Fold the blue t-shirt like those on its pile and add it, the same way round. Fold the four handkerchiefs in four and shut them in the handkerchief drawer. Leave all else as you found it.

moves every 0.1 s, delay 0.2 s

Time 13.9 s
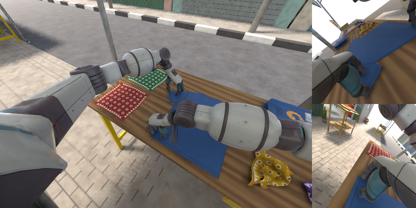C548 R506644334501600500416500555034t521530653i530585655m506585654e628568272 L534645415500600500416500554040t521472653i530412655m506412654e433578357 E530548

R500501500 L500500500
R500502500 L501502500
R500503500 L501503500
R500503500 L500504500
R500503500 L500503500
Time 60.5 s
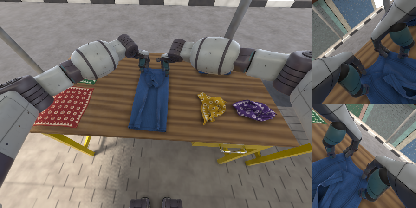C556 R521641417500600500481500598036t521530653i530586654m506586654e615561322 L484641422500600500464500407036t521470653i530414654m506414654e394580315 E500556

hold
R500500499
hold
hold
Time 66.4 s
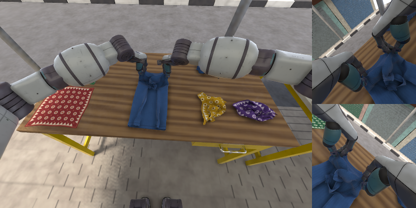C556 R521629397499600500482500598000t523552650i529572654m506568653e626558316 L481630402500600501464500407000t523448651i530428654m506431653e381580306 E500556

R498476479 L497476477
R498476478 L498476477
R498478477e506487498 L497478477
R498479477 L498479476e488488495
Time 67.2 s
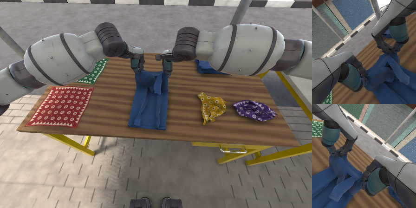C556 R519610378499600500481500598000t523552650i529572654m506568653e633550312 L479611383500600501464501407000t523448651i530428654m506431653e370571300 E500556

R498502477 L498503475
R497509476e503503497 L497510476
R497513476e501504498 L497513476
R497517477e500506498 L497517476
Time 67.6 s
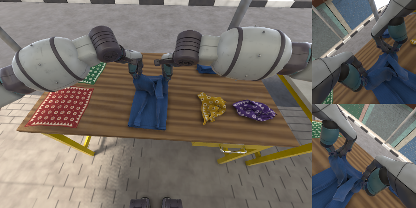C556 R518609368499600500482500598000t523552650i529572654m506568653e635550310 L478610372500600500464500407000t523448651i530428654m506431653e366571296 E500556

R498519477499500499500e501511497 L498518476
R498519477e501512497 L498519477
R498520477e501512497 L498520477
R498520478 L498520477
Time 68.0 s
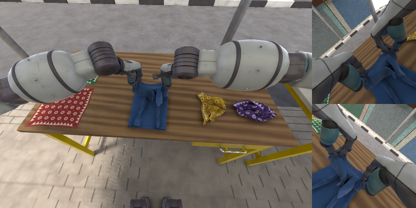C556 R517616359500600499481501598000t523552650i529572654m506568653e636553309 L477617362500600500464500407000t523448651i530428654m506431653e363574290 E500556

R498519479 L498519478
R498519480 L498520479
R499519481 L498519480e494504488
R499518481 L498518480e494503489
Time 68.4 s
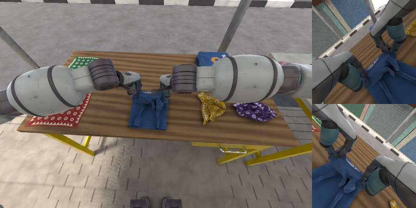C556 R516625349500600499481501598000t523552650i529572654m506568653e636559308 L477625352500600500464500407000t523448651i530428654m506431653e360577284 E500556

R498517482 L498517481
R498517483 L498517482
R498516484e499509498 L498515484
R499515484e499508498 L498515484
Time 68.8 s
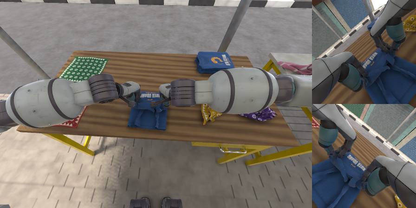C556 R516632342500600499482501598000t523552650i529572654m506568653e635564306 L476633344500600500464500407000t523448651i530428654m506431653e357579279 E500556

R499513486e499508498 L499513486
R499508491 L499509491
hold
R500501500
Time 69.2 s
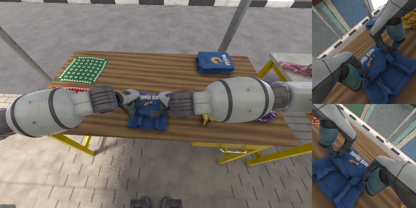C556 R515638336500600499482501598000t523552650i529572654m506568653e635568305 L475639338500600500464500407000t523448651i530428654m506431653e356581275 E500556

hold
hold
hold
R500500498501500501500t501515495i500485495 L500500498t501483493i499515494m500505498
R500500496t500505499i500492498m500501500 L499500496500499500500t500494498i499509497m500501499
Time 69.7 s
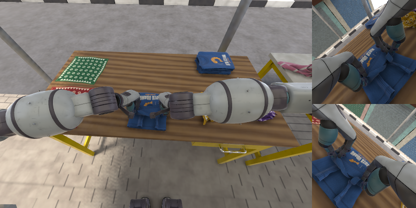C556 R515638336500600499481501598000t523552650i529572654m506568653e635569305 L475639338500600500464500407000t523448651i530428654m506431653e355581274 E500556

R500500494t499491502i500502500m500507502 L499499494t499508502i500498500m500494501
R500499494t498490502i500502500m500505502 L499499494t499509502m500496501
R499499494t498486502i500506500m500507501 L500500494t498513502i500494500m500493501
R499499495t499493502i501504501m500502501 L500500495t499508501i500497501m500498501
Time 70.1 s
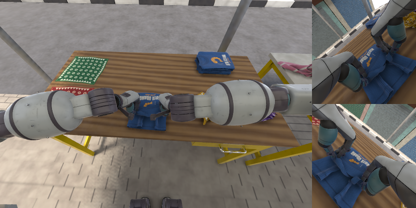C556 R515638334499600500481500598003t522549652i529572654m506572654e635569304 L475639336500600500465500406003t523452652i530428654m506428654e355581274 E500556

R499500495t500494500i500505500m500505500 L500499495t500506501i500495501m500496501
R500499495t500494500i500506500m500507500 L499499495t500506500i500494500m500494500
Rt500492500i500508500m500510500 Lt500508500i500491500m500491500
R500499499t500492500i500507500m500508500 L500499499t500507500i500492500m500492500
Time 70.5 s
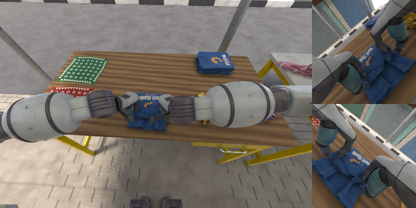C556 R515638332499600500481500598019t521538653i530578654m506577654e635570304 L475638334500600500465500406019t521462653i530423655m506423655e355581273 E500556

Lt500505500
R500498500i500502500 L501498500
R500489500 L500489500
R500478501e501486505 L500478501
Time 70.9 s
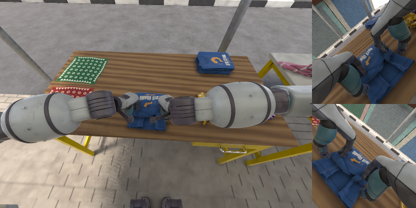C556 R515637331499600500482500598035t521530653i530585654m506586654e635570304 L475638333500600500465500406035t521469653i530414655m506414655e354581272 E500556

R500468505e501479507 L500468504
R501465508e501478506 L501465507
R501476506 L501476506
R500491502 L501491503
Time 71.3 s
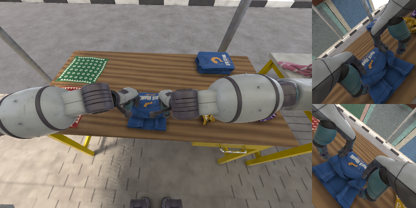C556 R515627332499600500481500598036t521530653i530586654m506586654e636565306 L475628335500600500465500406036t521470653i530414655m506414655e354579274 E500556

hold
hold
hold
hold
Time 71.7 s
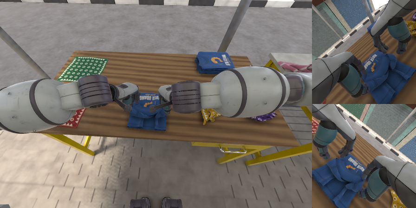C556 R515623333499600500481500598036t521530653i530586654m506586654e636562307 L475624336500600500465500406036t521470653i530414655m506414655e354576277 E500556

R501500506500492500500t500497500i500504500m500504500 L500500505500499500500t500502500i500498500m500498500
R502501511500485500500t500494500i500506500m500506500 L500500511500497500500t500506500i500494500m500494500
R503501514500483500500 L500500514500496500500
R503501513500483500500i500503500 L500500514500496500500e504500507
R503501513500482501500 L499500513500496500500e504499507
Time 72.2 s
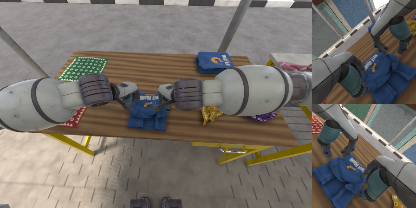C556 R515623336500600500471500596042t521527653i530589654m506589654e639560305 L475624338500600500466500406040t521472653i530411655m506412655e355577278 E500556

R502501513500482501500 L499500513500496500500e505501507
R502501513500482501500 L500501513500496500500e505503507
R502501513500482501500e507485496 L500500513501496500500e506503506
R503500513500483501500 L500500513501495500500e506502506
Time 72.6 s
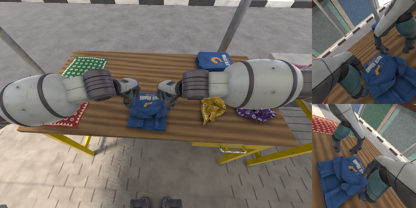C556 R516624341500600500448500586048t521524653i530592655m506592654e643555301 L475624343500600500472500404048t521476653i530408655m506408655e357577280 E500556

R503500513500483500500 L500500513500495500500
R502501513500483500500 L500500513500496500500
R502501513499482501500 L500500513500496500500
R502501513499482501500 L499500514501496500500
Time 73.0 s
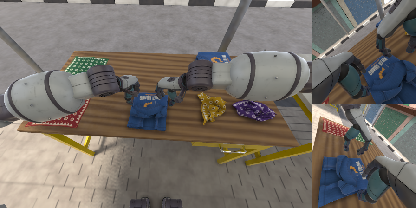C556 R517624346501600501428500570048t521524653i530592655m506592654e645550300 L475624349500600500478500402048t521476653i530408655m506408655e359578283 E500556

R502501513500483501500 L500500514501496500500
R502501512500483500500 L500500513500496500500
R502500513500483500500 L500500513500496500500
R502500514500483500500 L500500513500496500500
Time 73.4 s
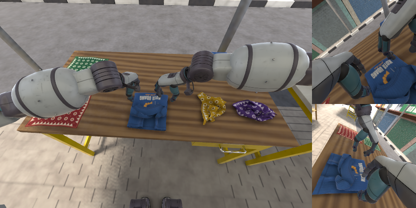C556 R518624351500600500413500549048t521524653i530592655m506592654e645545301 L475624355500600500484500401048t521476653i530408655m506408655e362579286 E500556

R501503513499483500500e491497510 L500502513500496500500
R497508513499485500500e487502513 L502508512
R492515514500488500500e485509514 L504515511
R489519515500490500500e482514515 L506519511
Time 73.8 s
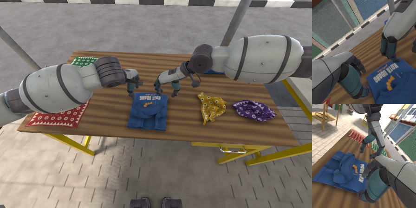C556 R518625357500600500404500526048t521524653i530592655m506592654e642543305 L475624360501600500490500401048t521476653i530408655m506408655e364580289 E500556

R489518514500491500500e483514514 L506518510
R493511509500494500500e489508509 L504511507501500500500
hold
hold
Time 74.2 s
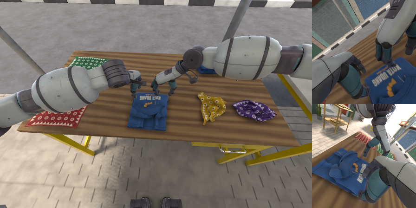C556 R515631363500600500401500511048t521524653i530592655m506592654e635547311 L477631364500600499490499400048t521476653i530408655m506408655e368584290 E500556

hold
hold
hold
R500501501
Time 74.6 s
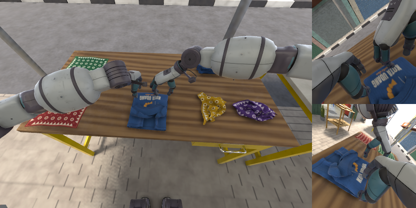C556 R514632364500600500400500509048t521524653i530592655m506592654e634548312 L477632365500600500490500400048t521476653i530408655m506408655e368584291 E500556

hold
hold
hold
R501506500t500501500 L502507499t501498500i500502500m500502500
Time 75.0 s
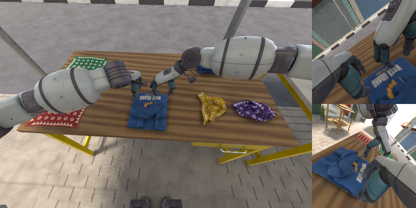C556 R514632364500600500400500509048t521524653i530592655m506592654e634548311 L477632365500600500490500400048t521476653i530408655m506408655e368584290 E500556

R501512500t501505500i500497500m500499500 L503513499e503504500
R502516500500501500500t500502500i500499500 L504517499e504505501
R502514500t500502500i500499500 L505514500
R501510499t501507499i500495499m500497499 L503510499
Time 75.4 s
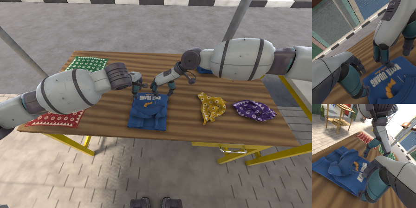C556 R514635363500600500400500509046t521525653i530591654m506592654e634549311 L478635365500600500490500400045t521475653i530409655m506409655e369585290 E500556

Rt500499500i501500500m499500500
Rt500503500i500498500m500499500
Rt500504500i500497500m500498500
Rt500504500i500497500
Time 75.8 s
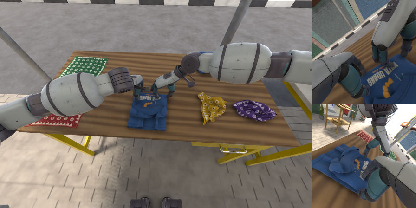C556 R514638363500600500400500510038t522530653i530588654m506590654e634551311 L479639365500600500490500400044t522474653i530410655m506410655e369587290 E500556

Ri500498500
R501500500i500499500m500498500
hold
Rt500499500
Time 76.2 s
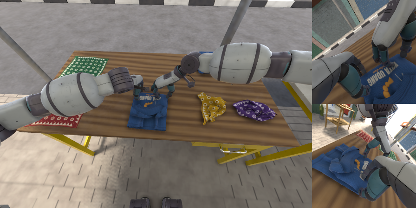C556 R514638363500600500400500510034t522533653i530586654m506588654e634551311 L479639365500600500490500400044t522474653i530410655m506410655e369587290 E500556

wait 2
Rt500499500
R500502499 L500502500
R500503499 L500503500
R500504500i500501500 L500504500
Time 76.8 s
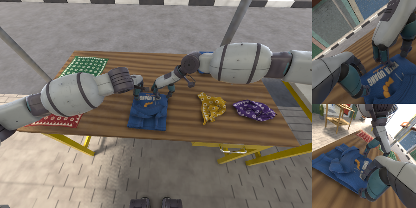C556 R515638363500600500400500510034t522531653i530585654m506587654e634551311 L479639365500600500490500400044t522474653i530410655m506410655e369587290 E500556

R500503501 L500504500
R500504500 L501505500
R500504500 L501504500500499500500
R500504500 L500504500
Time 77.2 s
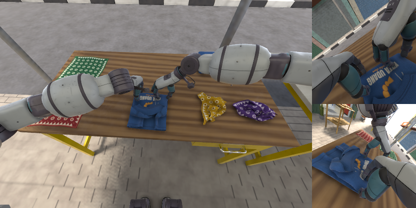C556 R515640363500600500400500510035t522531653i530586654m506587654e634552311 L479640365500600500490500400044t522474653i530410655m506410655e370587290 E500556

R500503500 L500504500
R500504500 L500504500
R500504500 L500504500
R500504500 L500504500
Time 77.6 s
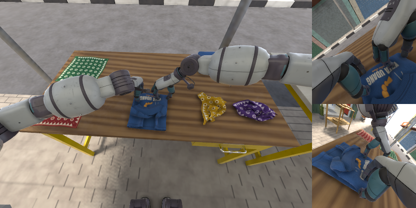C556 R515641363500600500400500510035t522531653i530586654m506587654e633553311 L479642365500600500491500400044t522474653i530410655m506410655e370588290 E500556

R500503500 L500504500
R500503500499500500500 L500504500
R500503500 L500504500
L500504500t500501500
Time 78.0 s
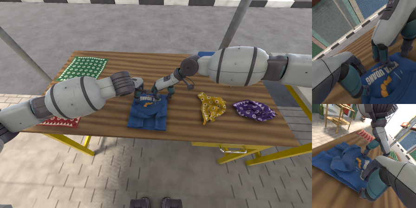C556 R515642363500600500400500510035t522531653i530586654m506587654e633553311 L479643365500600500491500400044t522474653i530410655m506410655e370589289 E500556

R500503500 L500504500
hold
Rm500501501 Lm500499500
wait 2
R500503500t500501500i500499500 Lt500499501i500503500m500502500
R499504500t500506499i500496500m500499500 L499503499t500498500m500501500
R498504500t501512498i500492499m500497499 L499503497t501490498i500508498m500504499
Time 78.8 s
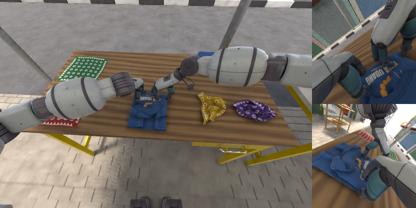C556 R514642363499600500400499510034t522531653i530586654m506586654e633554311 L479644365500600500491500400043t521473653i530410655m506410654e370590289 E500556

R498503500t502520495i500487497m500494498 L499504496t502480495i500514497m500507498
R498503500t502522493i500485496m500493498 L499503496t502475493i500517495m500509497
R498504501t501517494i500487496m500493498 L499503496t502479494m500507498
R498503501m500494499 L499503496t501486496i500510497m500506499
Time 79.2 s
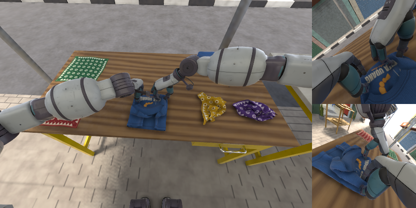C556 R514643363499600500400499510013t523546650i530577653m506582652e633554312 L479644363500600500491500400024t522462651i530420653m506416653e370590289 E500556

R498503500t501509497i499490497 L500503496m500505500
R498503500t501510497m500496500 L500503496t500492498i499509498m500505500
R498504501t501511497i499489498m500496500 L499503495t500491498i499510498m500505500
R498504501t501512496i500489497m500496499 L499504495t501490497i500511497m500505499
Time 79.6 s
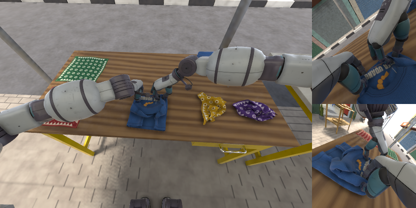C556 R512643363499600500400500510004t523551648i530574652m506577652e632554312 L479645362500600501491501400006t523450648i530425652m506422652e369590288 E500556

R498503501t501513496i500488497m500495499 L499504495t501489497i500512497m501506499
R497504501t501515495i500487496m500495499 L499505495t501488496i500513496m501506499
R497504501 L499504495
R497504500m501494499 L499504495t501487496i500514496m500506499
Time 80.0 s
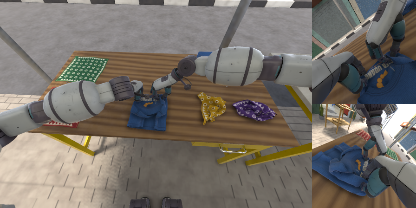C556 R511643364500600500400500510003t523550649i530573653m506575652e631554313 L479645360500600501491501400003t523449649i530426653m506425652e369590287 E500556

R498504500t502516494i500486495 L499505495t501487495
R498504501 L499505496t501486495i499515495m500506498
R498504501t501517494 Lt501485495i499516495m500507498
Rt501517494i499486495m500495498 L499504499
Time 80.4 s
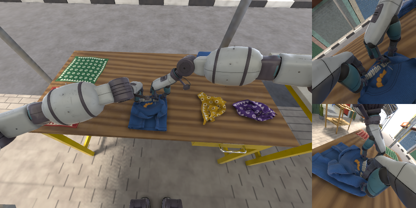C556 R510643364500600500400500510003t523550650i530573653m506573653e630555314 L479645359500600501491501400002t524449650i530426653m506427653e368591286 E500556

R500503500m500494498 L499504499t501485494
Rt501518494i499485495 L499505499499500501500t501483493i499517494m500507497
hold
Rt501518493
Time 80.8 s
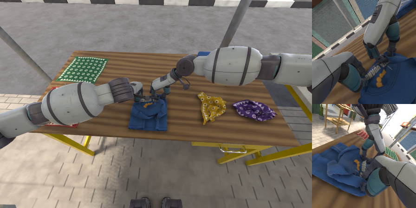C556 R510643364500600500400500509003t523550650i530573654m506573653e630555314 L479644358500600501491501400002t523449650i530427654m506428653e368591286 E500556

Ri499484494m500493497
Rt501519492 Li500517494
R500503500 L498503499
R500496498 L498497497
R500488495 L498490496499500500500m501507498
R500483493i500483494 L498485495i500517494
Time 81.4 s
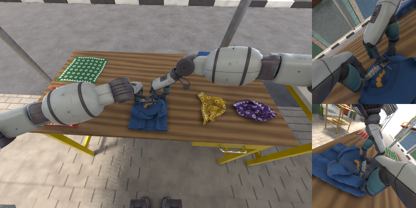C556 R510642364500600500400500509002t523550651i530573654m506573653e630554314 L479644358500600501491501400001t523449650i529427654m505428653e368591286 E500556

R500480492 L498481495499500500500t501482493
R500476492e504485498 L499478495i500517494e497488504
R499473492m500492497e504482499 L499475495t501481493m500507497
R499472492 L499474496i500517494
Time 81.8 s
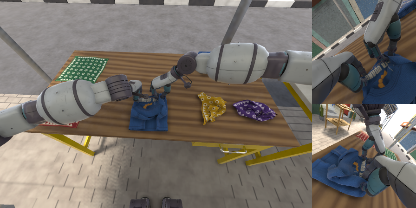C556 R510636361500600500400500510002t523550651i530573654m506573653e633551312 L478639356500600500491500400001t523450651i529428654m506429654e367588286 E500556

R499473491 L499475495i500518493
R500471492m501493497 L500474496t501480492m501507497
R500472492 L500474495
R500473492e503485498 L499475495i498518493m501507497
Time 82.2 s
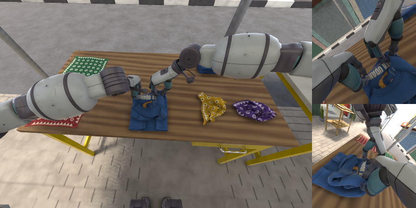C556 R510625357500600500400500510002t523550651i530573654m505572653e635545311 L478628354500600499491499400000t523450651i530428655m505430654e366584288 E500556

R500472492e503483498 L499474495
R499472491 L499474495
R499473492 L499475496e499487507
R500474496 L500474500e500486508
